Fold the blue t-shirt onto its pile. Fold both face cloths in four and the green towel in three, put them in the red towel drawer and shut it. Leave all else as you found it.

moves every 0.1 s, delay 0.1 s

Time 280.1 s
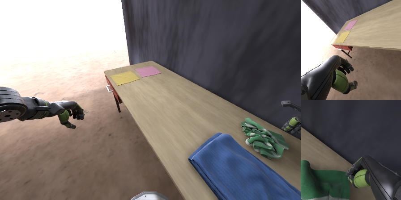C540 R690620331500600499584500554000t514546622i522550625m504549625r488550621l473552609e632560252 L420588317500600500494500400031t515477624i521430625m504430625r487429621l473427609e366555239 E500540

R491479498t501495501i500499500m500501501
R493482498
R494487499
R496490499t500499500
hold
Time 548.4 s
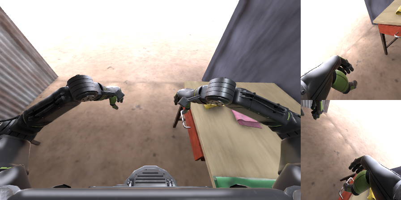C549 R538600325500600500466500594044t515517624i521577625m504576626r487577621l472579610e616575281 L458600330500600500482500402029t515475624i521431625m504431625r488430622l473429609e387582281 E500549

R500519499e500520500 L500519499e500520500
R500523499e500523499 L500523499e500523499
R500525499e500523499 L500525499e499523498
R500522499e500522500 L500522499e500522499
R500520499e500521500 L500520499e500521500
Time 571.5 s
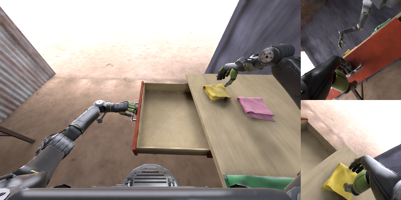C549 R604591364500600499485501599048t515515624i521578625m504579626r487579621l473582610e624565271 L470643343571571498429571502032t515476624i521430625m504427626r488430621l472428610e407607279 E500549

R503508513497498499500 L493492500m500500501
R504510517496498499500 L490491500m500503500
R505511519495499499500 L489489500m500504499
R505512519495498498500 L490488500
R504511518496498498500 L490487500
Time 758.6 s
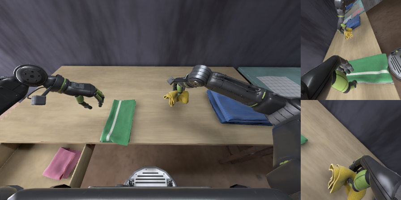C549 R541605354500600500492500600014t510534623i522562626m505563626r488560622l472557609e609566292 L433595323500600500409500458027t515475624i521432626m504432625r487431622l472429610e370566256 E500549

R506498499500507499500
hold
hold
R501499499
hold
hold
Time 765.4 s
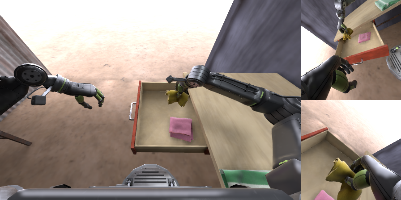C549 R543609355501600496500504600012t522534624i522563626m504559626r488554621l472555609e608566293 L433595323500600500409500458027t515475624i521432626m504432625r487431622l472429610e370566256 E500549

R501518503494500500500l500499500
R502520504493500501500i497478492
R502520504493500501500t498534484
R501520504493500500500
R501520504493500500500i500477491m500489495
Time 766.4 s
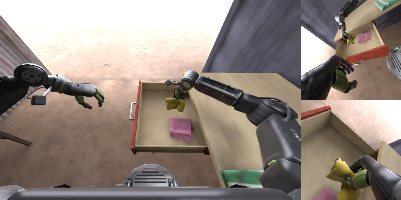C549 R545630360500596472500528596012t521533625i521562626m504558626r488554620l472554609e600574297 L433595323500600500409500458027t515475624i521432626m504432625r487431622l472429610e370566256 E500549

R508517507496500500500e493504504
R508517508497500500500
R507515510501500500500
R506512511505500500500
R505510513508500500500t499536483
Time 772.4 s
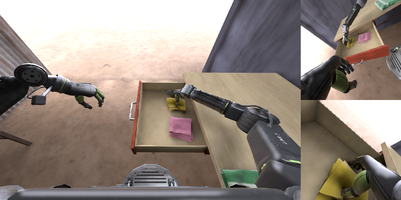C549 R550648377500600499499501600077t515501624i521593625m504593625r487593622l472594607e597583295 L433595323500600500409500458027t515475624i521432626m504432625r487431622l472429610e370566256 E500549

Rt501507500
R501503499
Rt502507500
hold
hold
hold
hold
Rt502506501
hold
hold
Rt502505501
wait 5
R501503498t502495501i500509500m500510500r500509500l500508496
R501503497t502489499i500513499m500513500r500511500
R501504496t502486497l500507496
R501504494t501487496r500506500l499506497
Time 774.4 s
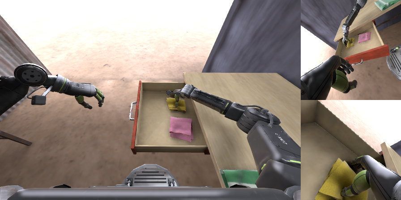C549 R550648377500600499499501600094t516495625i521604625m504604626r487602622l473599605e597584295 L433595323500600500409500458027t515475624i521432626m504432625r487431622l472429610e370566256 E500549

R501503494t501491497
R501502495
R501502495t500498499
R501502495t500501500
R501501495t499503501
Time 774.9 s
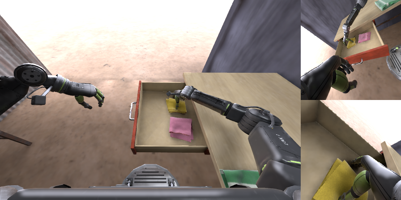C549 R550649375500600499499501600096t517485621i521604625m504606625r487607622l472605602e599584294 L433595323500600500409500458027t515475624i521432626m504432625r487431622l472429610e370566256 E500549

R501501495t500504501
R501502496t500504501
R501502496t500504501
Rt499504501
hold
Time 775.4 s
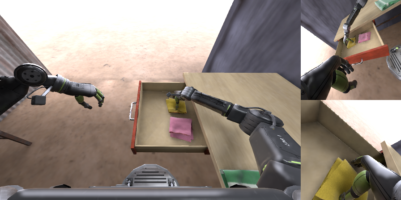C549 R550648374500600499500501600096t516490623i521604625m504606625r487607622l472605602e599584293 L433595323500600500409500458027t515475624i521432626m504432625r487431622l472429610e370566256 E500549

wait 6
Rt499502500
hold
hold
Rt499503501
hold
hold
hold
hold
Rt499502500
hold
hold
R502498499
R502494499
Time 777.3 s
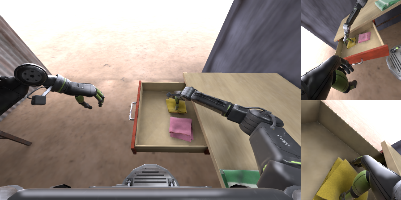C549 R549648374500600499500501600096t516491623i521604625m504606625r487607622l472605602e599584293 L433595323500600500409500458027t515475624i521432626m504432625r487431622l472429610e370566256 E500549

R501489500
R500484502
R499479502t499500501
R498475502t500497501
R497475501t500496500
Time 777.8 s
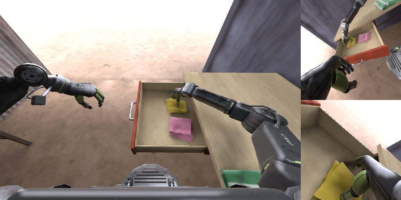C549 R549639375500600500500500600096t515491623i521604625m504606625r487607622l472605602e600581294 L433595323500600500409500458027t515475624i521432626m504432625r487431622l472429610e370566256 E500549

R497476499
R496476495
R496476492e505488501
R496477491
R495478490
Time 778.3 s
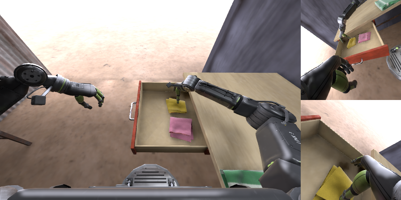C549 R546627372500600500500500600096t515488623i521604625m504606625r487607622l472605602e602575295 L433595323500600500409500458027t515475624i521432626m504432625r487431622l472429610e370566256 E500549

R495478489
R496477489
R496478489
R495480487
R495481485
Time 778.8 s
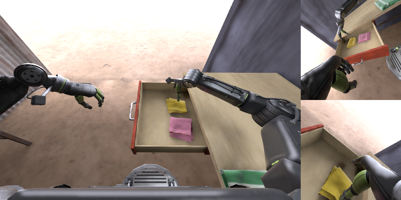C549 R544615366500600500499500600096t515488623i521604625m504606625r487607622l472605602e604571294 L433595323500600500409500458027t515475624i521432626m504432625r487431622l472429610e370566256 E500549

R496481484
R496482483
R496483483
R496484485
R497487487e502492500
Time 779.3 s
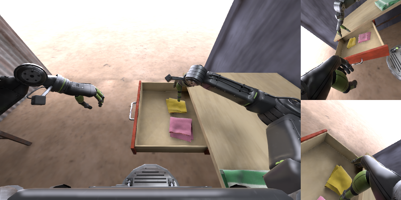C549 R541606358500600500500500600096t515488623i521604625m504606625r487607622l472605602e606568294 L433595323500600500409500458027t515475624i521432626m504432625r487431622l472429610e370566256 E500549

R497490490
R499493493
R500496496
R500498498
hold
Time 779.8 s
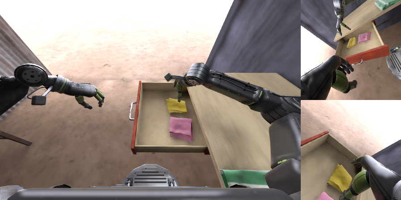C549 R540603355500600500499500600096t515488623i521604625m504606625r487607622l472605602e607566294 L433595323500600500409500458027t515475624i521432626m504432625r487431622l472429610e370566256 E500549

hold
R501499499
hold
R501497499 L501497499
R501491499e500492500 L501491499e500492500
R500483499e500483500 L501482499e500483500
R500476499e500477500 L500476499e500477500
R501473499e500476501 L500473499e500477501
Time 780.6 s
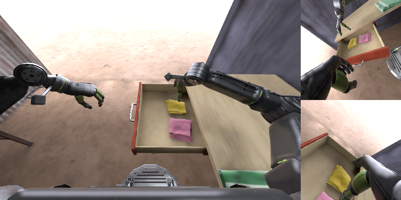C549 R540603354500600500499500600096t515488623i521604625m504606625r487607622l472605602e607566294 L433594323500600500409500458027t515475624i521432626m504432625r487431622l472429610e370566256 E500549

R501475499e500479501 L501475499e500480502
R501480499e500482500 L501480499e501484501
R500480499e499481500 L501480499e501482500
R500480499e500479500 L501480499e500478499
R501485499e500482499 L501485499e500479498
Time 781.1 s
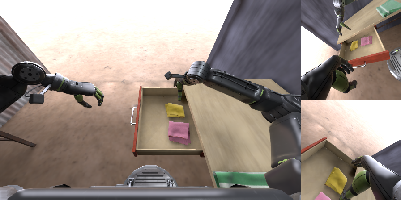C549 R540602354500600500499500600096t515488623i521604625m504606625r487607622l472605602e607567294 L433594323500600500409500458027t515475624i521432626m504432625r487431622l472429610e370567256 E500549

Re501490499 L500493499
hold
hold
L501497499
hold
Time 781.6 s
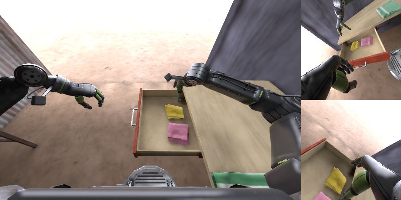C549 R540603354500600500499500600096t515488623i521604625m504606625r487607622l472605602e607566294 L433595323500600500409500458027t515475624i521432626m504432625r487431622l472429610e370566256 E500549

hold
B500500497
B500500491
B500501484
B500501477
B500501470
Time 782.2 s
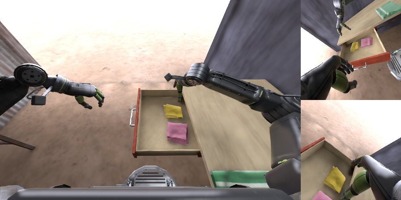C549 R540603354500600500499500600096t515488623i521604625m504606625r487607622l472605602e608566292 L433595323500600500409500458027t515475624i521432626m504432625r487431622l472429610e370566257 E500549

B500501463
B499501457
B499501451
B500502446
B500502441
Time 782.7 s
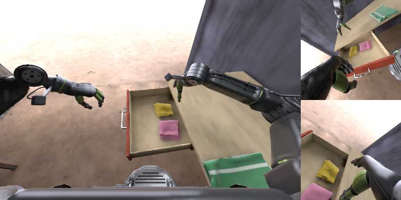C549 R540603354500600500499500600096t515488623i521604625m504606625r487607622l472605602e607566294 L433595323500600500409500458027t515475624i521432626m504432625r487431622l472429610e370566256 E500549

B499502436
B499502432
B500502428
B500502425
B499503422
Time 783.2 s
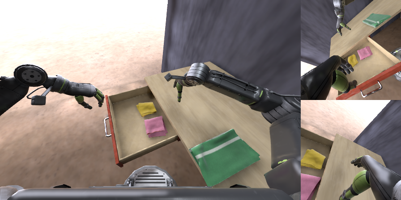C549 R540603354500600500499500600096t515488623i521604625m504606625r487607622l472605602e607566294 L433595323500600500409500458027t515475624i521432626m504432625r487431622l472429610e370566256 E500549

B499503420
B499503418
B499502417
B500502416
B500503417
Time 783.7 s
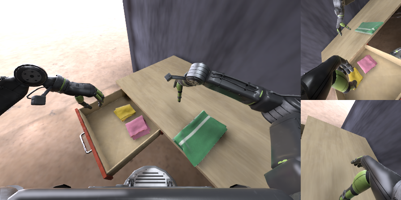C549 R540603354500600500499500600096t515488623i521604625m504606625r487607622l472605602e609566290 L433595323500600500409500458027t515475624i521432626m504432625r487431622l472429610e371566260 E500549

B499503417
B499503418
B500502420
B500502423
B499502425
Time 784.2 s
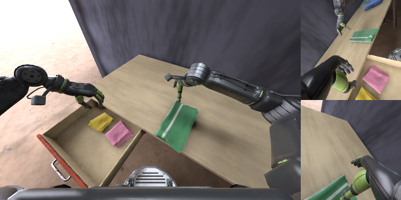C549 R540603354500600500499500600096t515488623i521604625m504606625r487607622l472605602e607566294 L433595323500600500409500458027t515475624i521432626m504432625r487431622l472429610e370566256 E500549

B499503428
B499502433
B500502437
B500502441
B500502446
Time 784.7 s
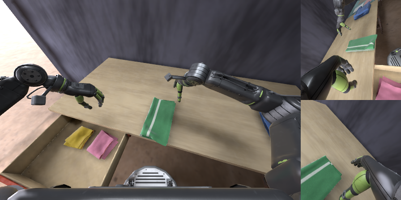C549 R540603354500600500499500600096t515488623i521604625m504606625r487607622l472605602e608566291 L433595323500600500409500458027t515475624i521432626m504432625r487431622l472429610e371566259 E500549

B499501453
B499501459
B500501465
B500501470
B500501477
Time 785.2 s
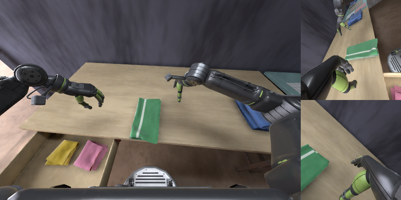C549 R540603354500600500499500600096t515488623i521604625m504606625r487607622l472605602e607566294 L433595323500600500409500458027t515475624i521432626m504432625r487431622l472429610e370566256 E500549

B500501484
B500500491
hold
hold
hold
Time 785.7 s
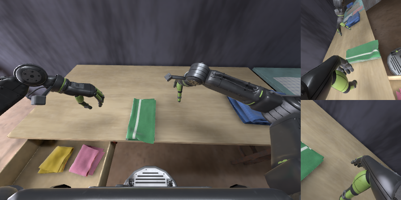C549 R540603354500600500499500600096t515488623i521604625m504606625r487607622l472605602e607566294 L433595323500600500409500458027t515475624i521432626m504432625r487431622l472429610e370566256 E500549

hold
R498500499500497500500t500509502i500490501m500491500r500491500l501493504 L504500498500501500500t500509500i500490500m500490501r500490500l500491500
R495500499500494500500t500512502i500488501m500488500r500488500l501491505 L507501498500502500500t500521500i500479500m500480501r500483500l500479499
R491501499500491500500t500507501i500493500m500489500r500490499l500491504 L511502497500503500500t500522500i500478500r500478500l500479498
R488501499500489500500t500503500i500498500m500495500r500497499l500497502 L514503496500503500500m500485499
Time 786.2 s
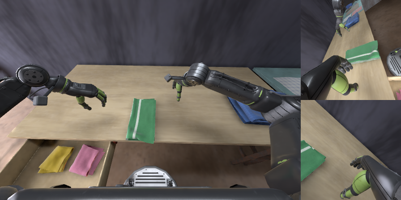C549 R537604354500600500489500599081t515498625i521594626m504594625r487595622l472595607e606566294 L436596322500600500408500461067t515495625i521411626m504413626r487411622l472408608e371567257 E500549

R485502499500486500500t500502500i500499500m500498500r500497500l500499501 L518504495500504500500
R483503500500483500500t500503500 L521505494500505500500
R482503500500482501500t500499500i500501500 L522505495500506500500t500501500m500499500
R481502499500482501500t500506501i500498500m500497500 L521505495500506500500
R482502499501482500500t500502500i500499500m500499500 L521505494501505500500
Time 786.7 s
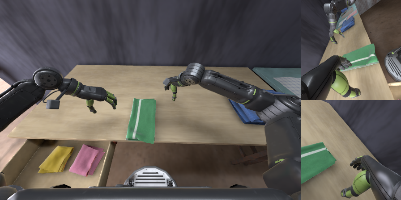C549 R528605355500600499461501592078t515500625i521593626m504592625r487593622l473593608e604567296 L446599320500600500405500470076t515499624i521408626m504407625r487407622l472407608e374572263 E500549

R482502499501482500500t500507500i500497500m500498500 L522505494501505500500
R482502499500482501500t501514500i500493501m500496500 L522505495500506500500
R481502499500482501500t500499500i500499500m501500500 L521505495500506500500
R481502500500482500500t500494499i500503499m500502500e489499508 L521505495500505500500
R482503499500482500500e488500508 L521506494500505500500
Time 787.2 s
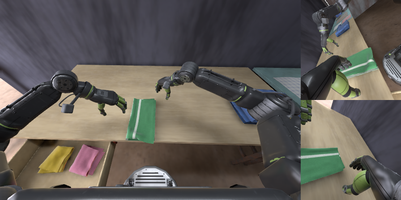C549 R517607355500600500432500573070t515506625i521590626m504591625r487593622l473593608e598568299 L457602318500600500402500480076t515499625i521408626m504408625r487407622l472407608e379577271 E500549

R482502499500482500500e487501508 L521506494500505500500
R481502499500482501500e486502508 L521505494500506500500
R482502500501483501500t500499500 L521505494500506500500
R482503499501483500500 L522506495500505499500
R480505499500482500500 L523508494500505499500
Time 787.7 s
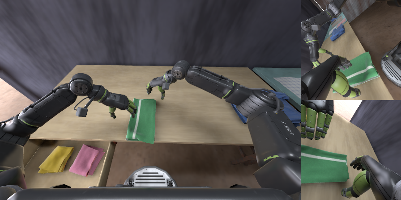C549 R507609355500600500411500546076t515501624i521592625m504592625r487593622l473593608e590569304 L469606315500600500400500490076t515499625i521408626m504408625r487407622l472407608e386582278 E500549

R479508499500482500500 L523511494501505500500
R479512499500482500500 L524515493500506500500
R478515499500482500500 L526518493500506500500
R479518499500482500500 L525521493501505500500
R481520499501483500500 L522523494501505500500
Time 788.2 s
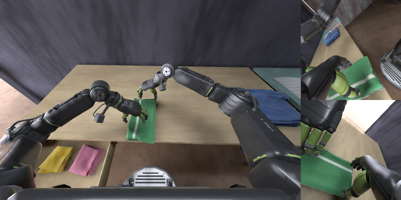C549 R495617355500600499401500513076t515501624i521592625m504592625r487593622l473593608e576574308 L482616312500600500400500501076t515499625i521408626m504408625r487407622l472407608e395590283 E500549

R486520499501490500500 L516523495
R491519499 L512521496500501500500
R495517499 L507517497
R498513499 L504513498
L502507499
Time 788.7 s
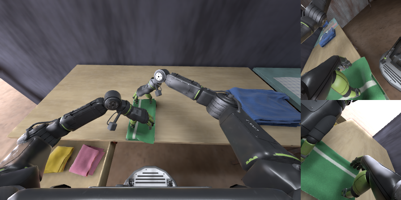C549 R490627355500600500400500504076t515501624i521592625m504592625r487593622l473593608e570579308 L488627311500600500400500504076t515499625i521408626m504408625r487407622l472407608e399595283 E500549

R500501499
hold
R501499499500499500500
hold
hold
R500504499 L499505499
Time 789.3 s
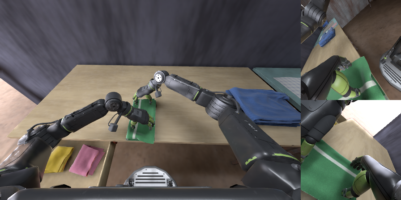C549 R490628355500600500400500503076t515501624i521592625m504592625r487593622l473593608e569579308 L488627311500600500400500504076t515499625i521408626m504408625r487407622l472407608e399596283 E500549

R500509499 L498510499
R500512499500500501500 L498512499
R500511500 L499511499500501499500
R500507500 L500507499
L500502499500500500500
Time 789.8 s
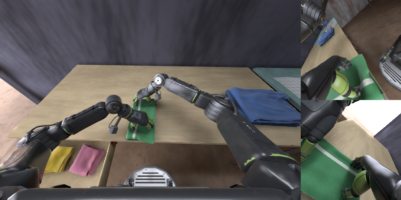C549 R489633355500600500400500503076t515501624i521592625m504592625r487593622l473593608e568582307 L487633311501600500400501504076t515499625i521408626m504408625r487407622l472407608e398597280 E500549

hold
hold
hold
R501501499 L501501499
R501503499 L501503499
R501504499 L501504499
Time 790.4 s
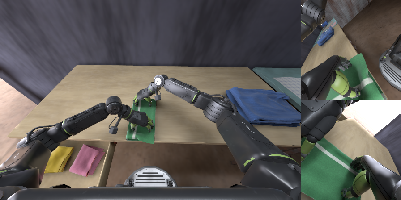C549 R489634355500600500400500503076t515501624i521592625m504592625r487593622l473593608e568583307 L487634311500600500400500504076t515499625i521408626m504408625r487407622l472407608e398598280 E500549

R500505499 L500504499
R501506499m500501500 L500504499
R501505499t500501500
L500503499
R501505499 L500504499i501499499
Lt501499500
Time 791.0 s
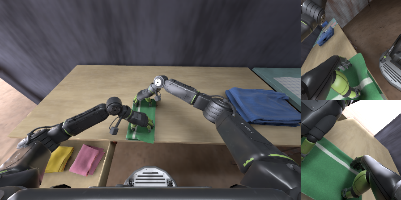C549 R489635356499600500400499503076t515501624i521592625m504592625r487593622l473593608e568583308 L487635311501600500400501504076t515499624i521408626m504408625r487407622l472407608e398598280 E500549

hold
Ri500501501
Rt500502501 Lm500500501
Rm500502501
Lt501498500
Rt500504500i500499500m500496501r500496500l500495501 Lt501494500i500507500m500505500r500504500l500505501
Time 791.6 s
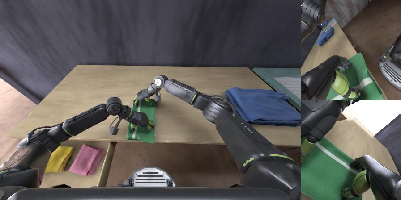C549 R489635356499600500400499503076t515501625i521592626m504592625r487593622l473593608e568583308 L487635312501600500400501504076t515499624i521408625m504408625r487407622l472407608e398598280 E500549

Rt500503500m500495500 Li500507501
Rr500495500l500495501 Lt500493501i500508501m500505500r500504500l500506501
Rt500504500i500498500m500495500r500495500 L500504499t500493500i500507500m500505500r500505500l500501499
Ri500498499m500495500r500495500l499501499 Li500505500m500505500
Rt500505500m500495500r500495500l499503498 Li500505500m500505500r500505500
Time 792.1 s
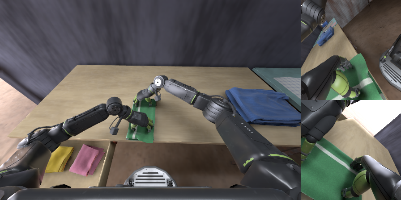C549 R489635356499600500400499503074t515501624i521590626m504589625r487587622l474583611e568583308 L487635312501600500400501504067t515496624i521415625m504413625r487413622l473417611e399598280 E500549

Rt500505500i500496500m500495500r500495500l499503498 Lt500493500i500505500m500505500r500505500l499497498
Rt500506500i500494500m500495500r500495500l499503498 Lt501493500i500505500m500505500r500505500l499497498
R502506498t500506500i500494500m500495500r500495500l499508498 L499503499i500505500m500505500r500505500l499493498
Rt500507500i500495500m500495500r500495500 Lt501493500i500505500m500505500r500505500l499492498
R502505499t500507500i500494500m500495500r500495500 L499504499t501493500i500505500r500505500
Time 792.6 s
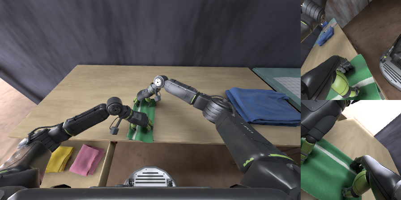C549 R489635356499600500400499503065t515504624i521586625m504583625r487579622l473588610e568583307 L487635312501600500400501504057t515492624i521420625m504420625r487421622l473414610e399598280 E500549

Rt500507500i500494500m500495500r500495500 Lt500493501i500505500m500505500r500505500
Rt500507500m500495500r500495500 Lt500493501i500505500r500505500
R502506498t500507500i500494500m500495500r500494500 Li500505500m500504500r500506500
Rt500507500r500494500 Li500505500m500504500r500506500
Ri500495500m500496500r500494500 Lt501500500i500505500m500504501r500506500
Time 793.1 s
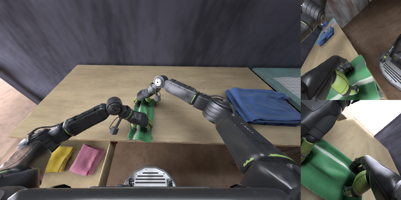C549 R489635356499600500400499503055t515508624i521580625m504577625r488572622l473590609e568583308 L487635312501600500400501504048t514489625i521426625m504425625r487429622l472410609e399598280 E500549

Rt500507500i500495500m500496500r500494500 L500504499i500505500m500504501r500506500
Rm500496500r500494499 L500503499i500505500m500504501r500506499
R502505499t500502501i500495501m500496501r500493499 Li500505500m500505500r500506499
Rm500496501r500494499 L499504499i500506500m500505500r500506500
Ri500495500m500496500r500495500 Li500506500m500505500r500505500
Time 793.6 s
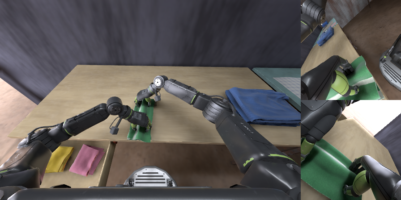C549 R489635356499600500400499503049t515510625i521576626m504572625r488563621l473590609e567583308 L487635312501600500400501504043t514490624i521432626m504432625r487437622l472410609e399598280 E500549

Ri500493499m500495500r500495500 Li500506500m500505500r500505500
Rt500501500i500493500m500495500r500495500 Li500506500m500505500r500506500
Ri500494500m500495500r500495500 Li500507500m500505500r500505500
Ri500494500m500495500r500495500 Li500507499m500505500r500506500
Ri500492499m500495500r500495500 Li500507499m500505500r500506499
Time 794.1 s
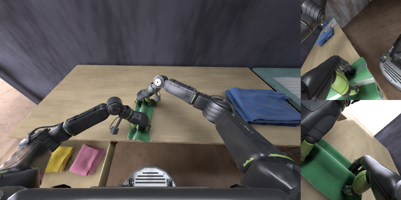C549 R489635356499600500400499503043t515510625i521569626m504566625r488557622l472590609e567583308 L487635312501600500400501504035t515490624i521441626m504439625r487444622l472410609e399598280 E500549

Rm500495500r500494500 Li500507499m500505500r500506499
Ri500493500m500495500r500494500 Lm500505500r500506500
Ri500494500m500495500r500494499 Li500506500m500505500r500505500
Ri500494500m500495500r500495499 Li500506500m500505500
Ri500492499m500495500 Li500507499m500505500
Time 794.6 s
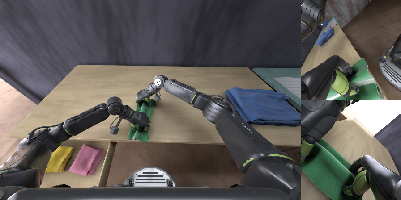C549 R489635356499600500400499503036t515509625i521562626m504560625r487550622l472590609e567583308 L487635312501600500400501504029t515491624i521447626m504445625r487451622l472410609e399598281 E500549

Ri500492499m500495500 Lm500505500
Ri500493499m500495500 Lm500505500
Ri500493500m500495500 Lt501489499i500503499m500502499
Ri500494500m500495500 Lt502474496i499509496m501505497l501501500
Ri500492499m500495500 Lt503462492i498515493m501508496
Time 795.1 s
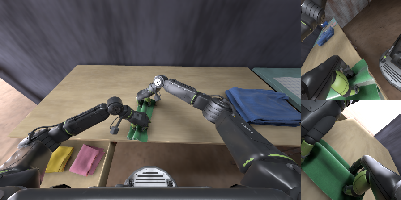C549 R489635356499600500400499503028t515509625i521553626m504552626r488547621l472590609e567583308 L487635312501600501400501504020t514487624i521453624m504450625r487453622l472410609e399598281 E500549

R503505499i500493498m500494500 L499505498t504460489i498518491m501510495l500502500
Rt500511499m500499499 Lm501510496l500502501
R503506499t501523497i499490496m500497497 L500504498t504466489m500510495l500502501
Rt502535493i498484493m500494496l500499500 Lt504466489i498517491
Rt502539489i497481490m501491496 Lt504465489m497509496l501500500
